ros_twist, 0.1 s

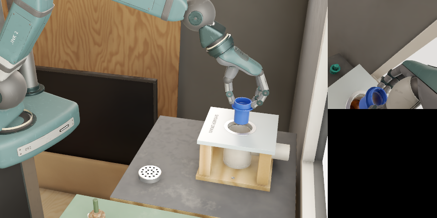R 642 243 190, 0 0 -100, 93 37 0, 36, tips 15 22 124, 21 72 125, 4 73 125. Camera 997 -630 645, -49 74 -46, 83 55 0

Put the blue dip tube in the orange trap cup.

twist: {linear: {x: -0.003, y: -0.001, z: -0.080}, angular: {x: 0.00, y: 0.00, z: 0.00}}
gripper: {position: 0.021}
thumb: {thumb_x: 0.000, thumb_y: 0.000, thumb_z: 0.000}
index: {index_x: 0.000, index_y: 0.000, index_z: 0.000}
middle: {middle_x: 0.000, middle_y: 0.000, middle_z: 0.000}
